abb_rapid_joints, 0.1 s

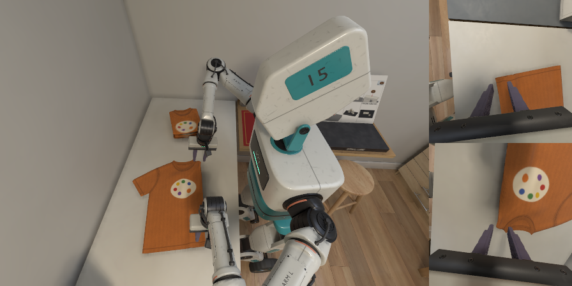R joints 115 48 -120 135 -96 76 -5, 355 -213 844, 15 -11 -98, 99 0 15, 40. L joints 110 43 -114 133 85 -76 -1, 354 169 845, 15 6 -99, 99 -1 15, 40. Torso joints 288. Base. Camera 344 383 1675, -7 -64 -77, -100 9 1
T_ROB_R: MoveAbsJ [115.0,48.1,-120.4,134.6,-95.6,76.1,-5.4], vmax, fine, tool0;
T_ROB_R: g_MoveTo 40.0;
T_ROB_L: MoveAbsJ [110.2,42.6,-114.2,133.1,84.9,-76.0,-0.8], vmax, fine, tool0;
T_ROB_L: g_MoveTo 39.7;
Set_torso [288.4];
Set_base [0.0,0.0,0.0];

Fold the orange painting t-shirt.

T_ROB_R: MoveAbsJ [116.8,48.7,-118.3,132.5,-90.4,77.7,-9.3], vmax, fine, tool0;
T_ROB_L: MoveAbsJ [111.9,43.4,-111.9,131.3,89.8,-77.4,-4.3], vmax, fine, tool0;
Set_base [-0.3,0.0,0.0];
